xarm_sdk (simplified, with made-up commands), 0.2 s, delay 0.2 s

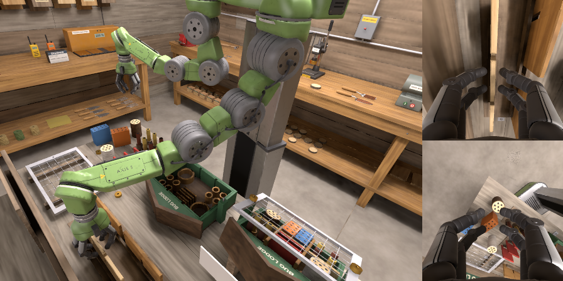R 307 -531 1062, -1 0 -100, -78 63 1, 25, tips 18 -21 146, 18 21 147, -18 21 147, -18 -20 147. L 618 157 884, 0 0 -100, -97 -26 0, 21, tips 18 19 146, 18 -18 146, -18 -18 146, -18 18 147. Base. Camera 576 656 1581, -46 -68 -57, -85 52 7
right.set_servo_cartesian([306.8, -530.9, 1062.3, 179.7, -0.1, -129.0])
right.set_gripper_position(169)
right.move_thumb(18.4, -20.6, 146.3)
right.move_index(18.4, 20.5, 146.6)
right.move_middle(-18.4, 20.5, 146.6)
right.move_ring(-18.4, -20.5, 146.6)
left.set_servo_cartesian([617.6, 157.0, 883.9, -180.0, 0.1, -75.0])
left.set_gripper_position(141)
left.move_thumb(18.4, 18.8, 146.5)
left.move_index(18.4, -18.0, 146.3)
left.move_middle(-18.4, -18.1, 146.3)
left.move_ring(-18.4, 18.4, 146.6)
base.move(0.0, 0.0, 0.0)

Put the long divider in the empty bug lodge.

right.set_servo_cartesian([306.5, -530.9, 1062.4, 179.7, -0.1, -129.0])
right.set_gripper_position(171)
right.move_thumb(18.4, -20.5, 146.3)
right.move_index(18.4, 20.9, 146.7)
right.move_middle(-18.4, 20.9, 146.7)
right.move_ring(-18.4, -20.8, 146.7)
left.set_servo_cartesian([617.3, 156.8, 884.2, -179.9, 0.1, -75.0])
left.set_gripper_position(81)
left.move_thumb(18.4, 13.5, 146.5)
left.move_index(18.4, -13.9, 146.3)
left.move_middle(-18.4, -13.9, 146.4)
left.move_ring(-18.4, 13.2, 146.6)
base.move(-0.2, -0.2, 0.0)
